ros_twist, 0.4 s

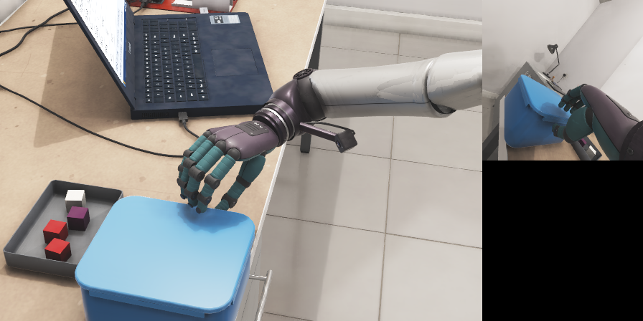R 591 -272 99, 37 56 -74, 38 63 67, 36, tips 15 21 124, 21 72 125, 4 71 125, -13 73 122, -27 75 109. Camera 411 452 723, 15 -79 -59, -98 -21 2

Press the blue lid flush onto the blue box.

twist: {linear: {x: 0.023, y: 0.062, z: 0.058}, angular: {x: -0.44, y: 0.39, z: -0.23}}
gripper: {position: 0.036}
thumb: {thumb_x: 0.000, thumb_y: 0.000, thumb_z: 0.000}
index: {index_x: 0.000, index_y: 0.000, index_z: 0.000}
middle: {middle_x: -0.002, middle_y: 0.003, middle_z: -0.001}
ring: {ring_x: 0.000, ring_y: 0.000, ring_z: 0.000}
little: {little_x: 0.000, little_y: 0.000, little_z: 0.000}
